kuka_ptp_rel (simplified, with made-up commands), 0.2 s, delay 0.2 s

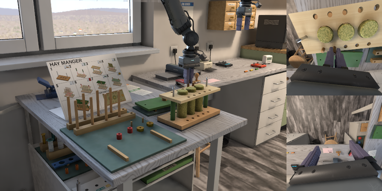R joints 64 73 -85 143 -84 -20 158, 254 -299 1152, 0 0 -100, 0 100 0, 94. L joints 52 50 -111 108 -45 -37 117, 254 242 921, 0 0 -100, 35 94 0, 11. Torso joints 685. Base. Camera -493 1309 1253, 67 -68 -30, -71 -71 0

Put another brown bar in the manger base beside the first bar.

R: PTP_REL {A1 -0.01, A2 -0.05, A3 0.00, A4 -0.01, A5 0.00, A6 -0.01, A7 0.03}
L: PTP_REL {A1 -0.82, A2 -0.63, A3 -0.12, A4 -1.66, A5 1.32, A6 0.32, A7 -1.15}
L: GRIP(0.0)
